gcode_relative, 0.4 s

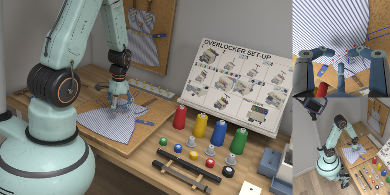R 303 -12 35, 0 -1 -100, 95 32 -1, 38, tips 0 -27 133, 24 14 133, -23 13 133. Base. Camera -525 -574 668, 78 40 -49, 50 -86 9

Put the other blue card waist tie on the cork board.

G91 G1 X-23.2 Y87.3 Z-2.2 A0.2 B-0.1 C1.7 S38.3
